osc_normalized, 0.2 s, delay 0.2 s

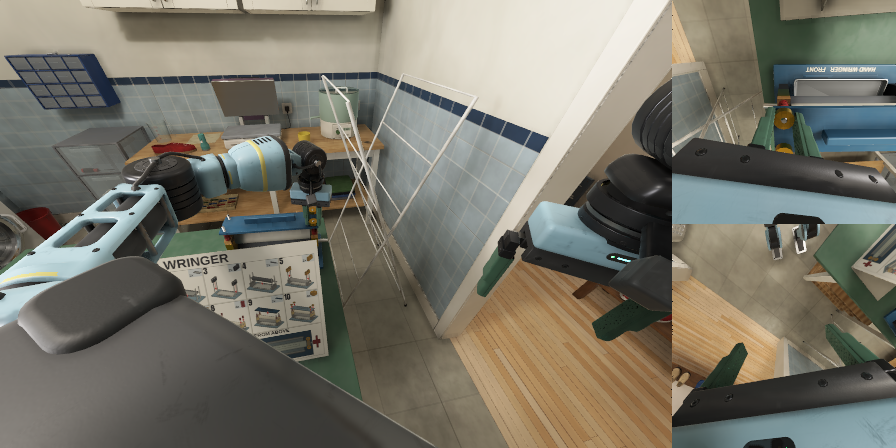R 346 -116 1193, 0 0 -100, 0 100 0, 110. L 559 351 996, -1 1 -100, -35 94 1, 26. Base. Head 27 40. Camera 105 39 1440, 68 35 -64, 45 -89 0

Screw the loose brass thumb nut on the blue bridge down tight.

[0.000, 0.000, 0.000, 0.000, 0.000, 0.000, -1.00, -0.005, 0.004, 0.002, -0.002, 0.001, 0.480, 0.35, 0.000, 0.000, 0.000, 0.000, 0.000]
